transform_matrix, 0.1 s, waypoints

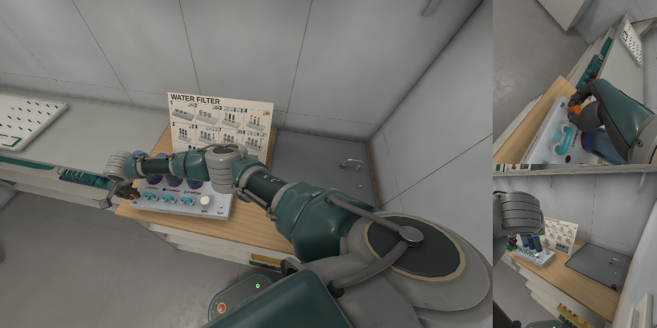R 579 199 77, -4 -19 -98, 57 80 -18, 10, tips 14 35 123, 24 57 124, 6 64 125, -10 43 56, -22 42 51. Base. Head -27 56. Camera 118 -33 739, 50 -25 -83, -45 -89 0
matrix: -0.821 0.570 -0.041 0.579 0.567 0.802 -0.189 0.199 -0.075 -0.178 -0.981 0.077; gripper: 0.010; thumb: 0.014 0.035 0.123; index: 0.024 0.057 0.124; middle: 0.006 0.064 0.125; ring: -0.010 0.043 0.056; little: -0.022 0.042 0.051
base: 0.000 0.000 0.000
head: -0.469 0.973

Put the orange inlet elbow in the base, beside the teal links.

matrix: -0.820 0.571 -0.040 0.578 0.568 0.802 -0.184 0.199 -0.073 -0.174 -0.982 0.071; gripper: 0.001; thumb: 0.016 0.050 0.118; index: 0.023 0.052 0.122; middle: 0.005 0.048 0.117
head: -0.468 0.972
